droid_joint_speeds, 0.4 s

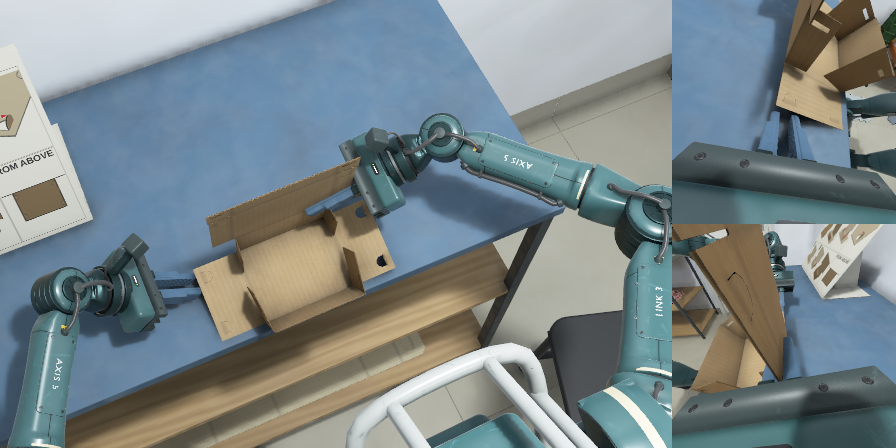R joints 84 40 -90 81 -29 47 -87, 549 -38 110, 5 93 -37, 98 2 18, 1. L joints 64 45 -62 76 -65 72 -69, 543 167 19, 2 -75 -66, -100 -2 0, 14. Torso joints 265. Base. Camera 2 177 1262, 40 -18 -90, -40 -92 1

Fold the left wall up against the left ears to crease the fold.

[-0.02, -0.03, 0.00, -0.05, 0.01, 0.03, 0.00, 1.00, -0.01, -0.01, 0.01, 0.09, 0.00, -0.06, 0.08, 0.75, 0.000, 0.000, 0.000, 0.000]
